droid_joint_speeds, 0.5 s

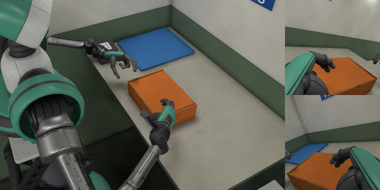R joints -6 65 -15 120 122 -19 -12, 414 -134 149, 3 86 -52, 95 13 27, 66, tips 15 6 124, 23 87 125, 6 87 126, -10 40 66, -22 39 60. L joints -4 65 -17 119 126 -21 -16, 415 135 149, 1 -86 -52, -95 16 -27, 66, tips 14 -6 124, 24 -87 126, 6 -87 125, -10 -40 66, -21 -39 60. Torso joints 329. Base. Camera -5 -806 957, 35 65 -68, 88 -48 -1

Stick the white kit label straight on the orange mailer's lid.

[0.30, 0.04, -0.21, -0.08, -0.13, -0.08, 0.15, 0.51, 0.000, 0.015, 0.000, 0.000, -0.017, 0.000, 0.000, -0.018, 0.001, 0.000, 0.000, 0.000, 0.000, 0.000, 0.000, -1.10, -0.35, 1.09, 0.17, 0.04, -0.10, -0.63, 0.67, 0.000, -0.030, 0.000, 0.000, 0.030, 0.000, 0.000, 0.032, 0.000, 0.000, 0.000, 0.000, 0.000, 0.000, 0.000, 0.000, 0.000, 0.000, 0.000]
